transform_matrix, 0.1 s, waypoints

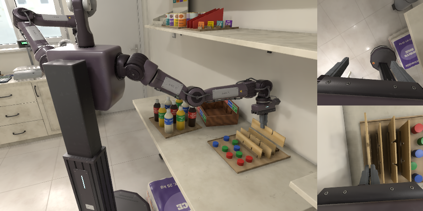R 252 -834 94, -20 -14 -97, -55 83 -1, 3. L 433 297 354, 0 0 -100, 0 -100 0, 110. Base. Camera -745 -555 647, 87 25 -42, 26 -97 -4
right matrix: -0.811 -0.550 -0.199 0.252 -0.532 0.835 -0.140 -0.834 0.244 -0.008 -0.970 0.094; gripper: 0.003
left matrix: 1.000 -0.001 -0.001 0.433 -0.001 -1.000 0.001 0.297 -0.001 -0.001 -1.000 0.354; gripper: 0.110
base: 0.000 0.000 0.000

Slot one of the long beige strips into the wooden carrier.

right matrix: -0.810 -0.553 -0.196 0.290 -0.537 0.833 -0.130 -0.791 0.236 0.000 -0.972 0.125; gripper: 0.000
left matrix: 1.000 -0.001 0.000 0.433 -0.001 -1.000 -0.001 0.297 0.000 0.001 -1.000 0.354
base: 0.000 0.000 -0.001
